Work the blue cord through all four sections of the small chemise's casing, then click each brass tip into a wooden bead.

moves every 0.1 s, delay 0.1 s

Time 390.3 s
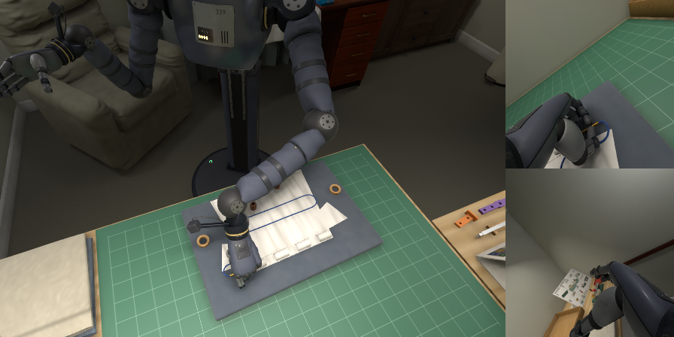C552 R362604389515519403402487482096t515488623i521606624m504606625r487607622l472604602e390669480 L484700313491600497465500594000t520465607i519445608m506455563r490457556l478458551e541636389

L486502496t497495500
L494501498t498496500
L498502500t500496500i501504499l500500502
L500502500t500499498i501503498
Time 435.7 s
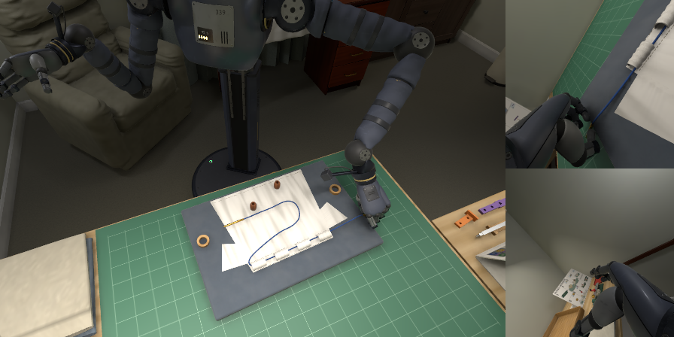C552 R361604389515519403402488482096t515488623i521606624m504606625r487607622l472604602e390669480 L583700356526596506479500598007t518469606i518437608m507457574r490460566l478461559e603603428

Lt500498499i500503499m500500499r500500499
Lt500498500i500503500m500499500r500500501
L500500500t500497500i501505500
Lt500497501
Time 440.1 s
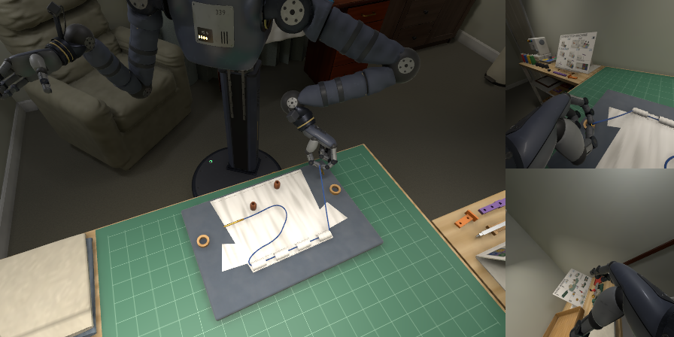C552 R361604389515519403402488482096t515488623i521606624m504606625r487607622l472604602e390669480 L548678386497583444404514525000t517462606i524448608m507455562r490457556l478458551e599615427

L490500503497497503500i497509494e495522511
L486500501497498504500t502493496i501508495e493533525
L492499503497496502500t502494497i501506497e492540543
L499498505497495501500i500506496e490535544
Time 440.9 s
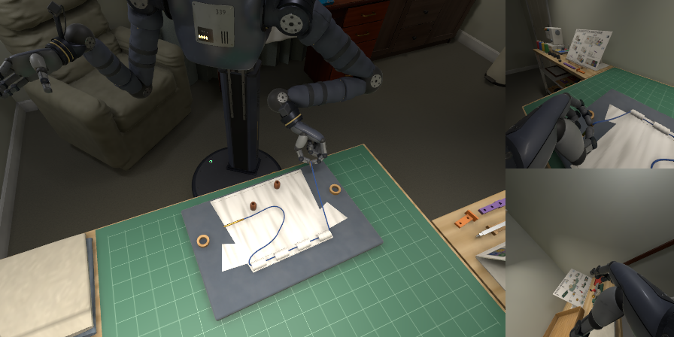C552 R361604389515519403402488482096t515488623i521606624m504606625r487607622l472604602e390669480 L541677389499576435401507509000t517463607i520447609m507455562r490457556l478458551e590643451

L472495513493490504500t502490494i501510493e445542538
L469495512495494503500t503488494i503511493e448532528
L464495512t503489494i502510493e447526524
L460494511t502491495i500508494e443522525
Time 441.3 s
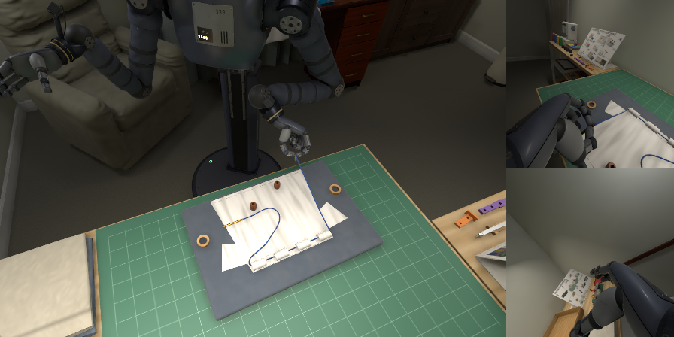C552 R361605389515519403402488483096t515488623i521606624m504606625r487607622l472604602e390669480 L528675395503570429400501497000t516463606i519447609m507455562r490457556l478458551e568662468

L458493509t502494497i502506496e438516526
L466494500e443511522
L482496484e461508503
L498500472i500505496
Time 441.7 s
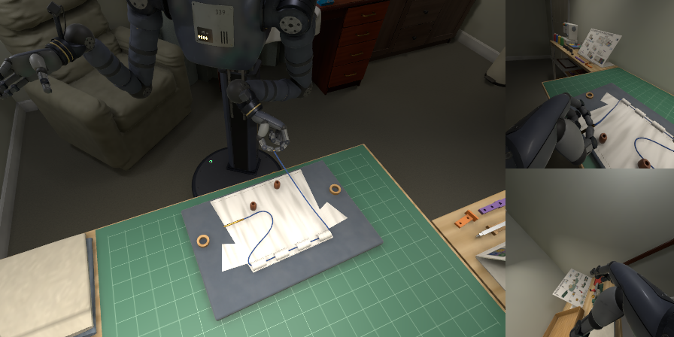C552 R361605389515519403402488483096t515488623i521606624m504606625r487607622l472604602e390669480 L512672397503570429400502497000t517463607i521447609m507455562r490457556l478458551e542670479

L509504469t500495497
L513507475i500506496
L510510483t501493496i501507495
L506512490t501492496i501508495
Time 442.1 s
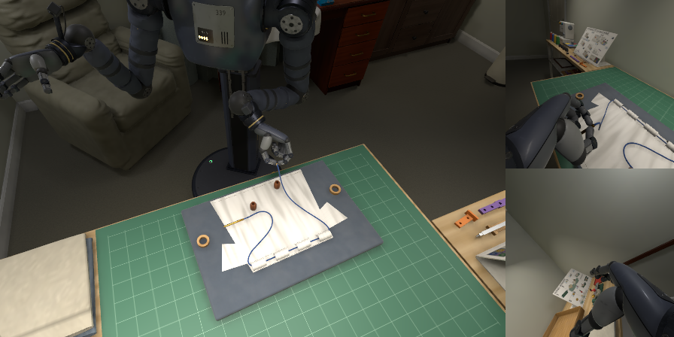C552 R361604389515519403402488482096t515488623i521606624m504606625r487607622l472604602e390669479 L516674384503570429400501497000t517463606i520447609m507455562r490457556l478458551e538672473

L503511496t501493496
L501508500t501495497i500506496
L500504501
hold
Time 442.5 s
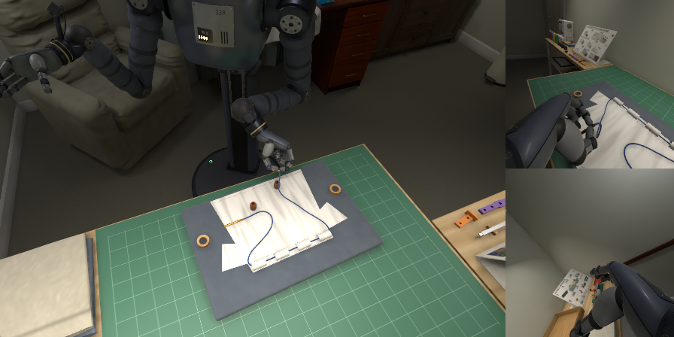C552 R361604389515519403402488482096t515488623i521606624m504606625r487607622l472604602e390669479 L517679383503570428400501497000t517463606i520447608m507455562r490457556l478458551e540672473

hold
hold
L507501498503503498500
L514503497506506496500e520496497
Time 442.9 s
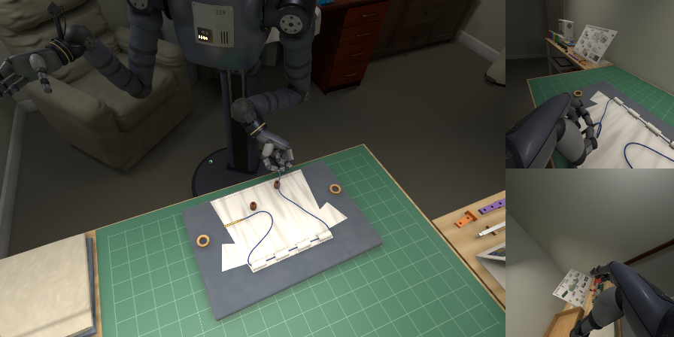C552 R361604389515519403402488482096t515488623i521606624m504606625r487607622l472604602e390669479 L517679383503570429400502498000t517463606i519447608m507455562r490457556l478458551e540672473

L518504497508509495500e526494498
L519505497509511494500e521494504
L518505497510512493500e516494508
L516504498510513492500e518494504
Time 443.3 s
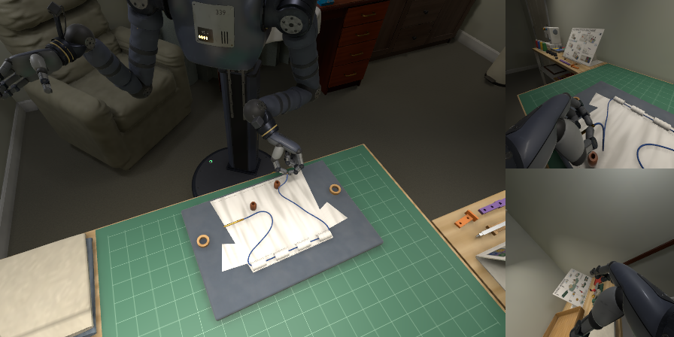C552 R361604389515519403402488482096t515488623i521606624m504606625r487607622l472604602e390669480 L525681382500578438401510513000t517463606i519447608m507455562r490457556l478458551e549670473

L515504498510513492500e523493498
L516504497511512493500e525491494
L515504497511512493500e525490493
L514504497510512492500
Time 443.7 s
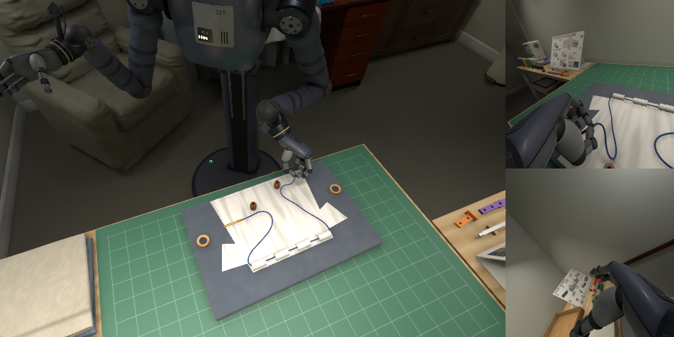C552 R361604389515519403402488482096t515488623i521606624m504606625r487607622l472604602e390669479 L531683381499587451407517533000t517463606i519447608m507455562r490457556l478458551e558666473

L514504498510512492500
L514504498510512493500t500494498
L513504497511512493500
L513504497511512493500
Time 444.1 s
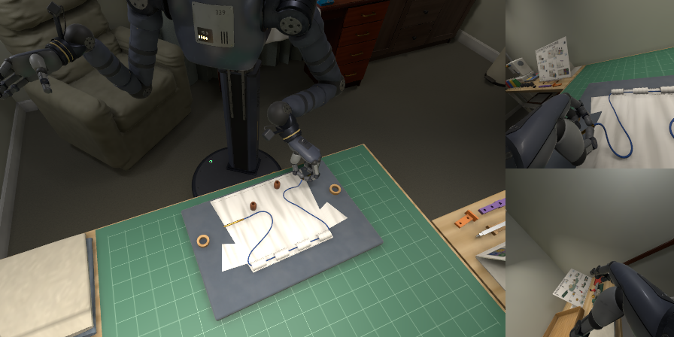C552 R361604389515519403402488482096t515488623i521606624m504606625r487607622l472604602e390669480 L537686380502594465418521553000t517463607i519447608m507455562r490457556l478458551e569662470

L514504497510512492500
L514504497510513492500e525482489
L515505497511513493500
L516506497511512493500
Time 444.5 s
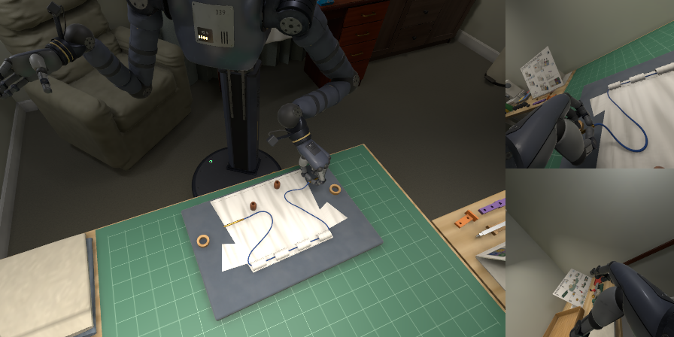C552 R361604389515519403402488482096t515488623i521606624m504606625r487607622l472604602e390669480 L544688379508598480432520571000t517463607i519447608m507455562r490457556l478458551e578655465

L516506497510512493500
L517506496509512493500
L516507497509510494500
L515508498507508495500
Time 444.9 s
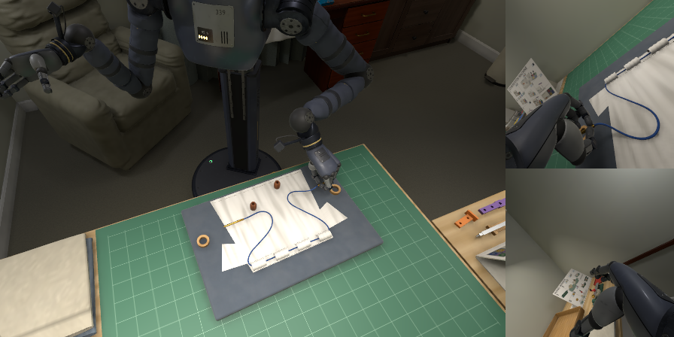C552 R361604389515519403402488482096t515488623i521606624m504606625r487607622l472604602e390669480 L550690378515598491447516583000t517463607i519447608m507455562r490457556l478458551e587647461

L515512498
L514514498501501499500e506492502
L510513498
L506510499
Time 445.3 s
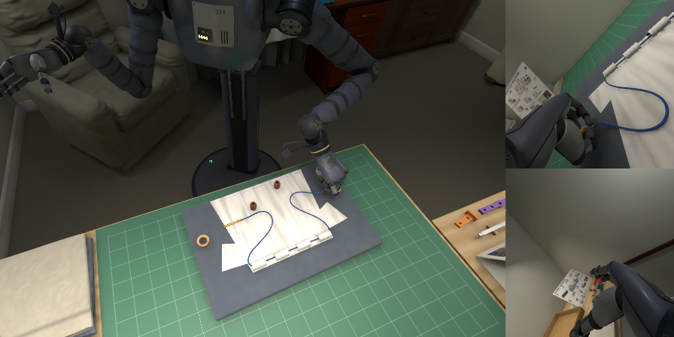C552 R361604389515519403402488482096t515488623i521606624m504606625r487607622l472604602e390669480 L558696377520598497454512588000t517463607i519447608m507455562r490457556l478458551e591642460

hold
L501501500
hold
hold
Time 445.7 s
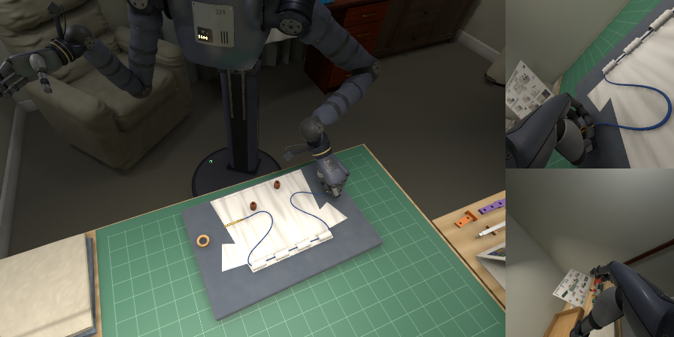C552 R361604389515519403402488483096t515488623i521606624m504606625r487607622l472604602e390669480 L559698377519598496453512588000t517463607i519447608m507455562r490457556l478458551e591642461

Lt500496498i501504498
Lt500499499i500502499
L500501500t500501500i500499500
Lt500503500i499498500
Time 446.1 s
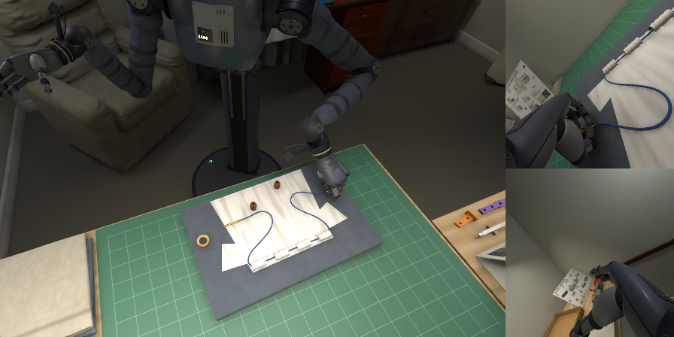C552 R361604389515519403402488482096t515488623i521606624m504606625r487607622l472604602e390669480 L559698377520598496453513588000t517463607i520447609m507455562r490457556l478458551e591642461

Lt500504500i500496500
Lt500505500i500495500
Lt500503500i499494500m500501505r500502504l501502503
Lt501500500m500502507r500501503l501503504
